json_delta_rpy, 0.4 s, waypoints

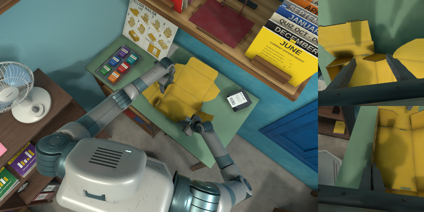R 485 -126 44, 19 54 -82, 95 -32 0, 3. L 689 20 93, -2 -5 -100, 95 -32 0, 88. Base. Camera 90 -107 1369, 33 10 -94, 30 -96 0

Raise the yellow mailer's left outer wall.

{"right": {"position": {"x": 0.7, "y": -0.7, "z": -4.0}, "rotation": {"roll": -0.1, "pitch": 0.2, "yaw": -0.1}, "grip": 0.00}, "left": {"position": {"x": -31.5, "y": 7.1, "z": -8.2}, "rotation": {"roll": 0.0, "pitch": -0.1, "yaw": 0.0}}}
